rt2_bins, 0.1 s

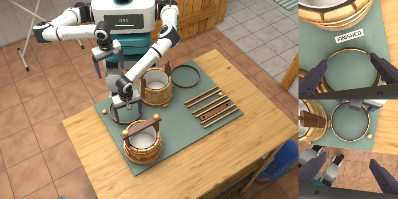R 391 -68 250, -1 0 -100, 47 -88 0, 112. L 544 10 70, -1 0 -100, 35 -94 0, 112. Base. Camera 1320 127 1282, -58 -1 -81, 2 100 -2

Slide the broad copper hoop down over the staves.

0 129 130 110 128 128 128 32 132 133 128 128 127 135 32 128 128 128
